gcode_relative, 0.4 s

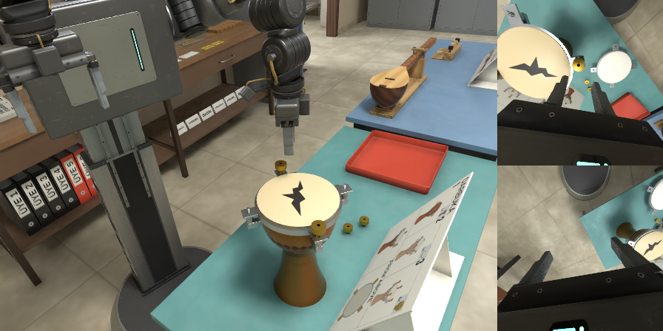R 359 -142 545, 0 0 -100, 0 100 0, 110. L 475 248 359, 0 0 -100, -71 71 -1, 44. Base. Camera 989 -207 780, -69 45 -57, 60 79 -10

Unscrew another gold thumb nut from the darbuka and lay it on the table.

T2 G91 G1 X-4.5 Y-13.2 Z-22.9 A0.1 B-0.1 C-7.4 S44.4
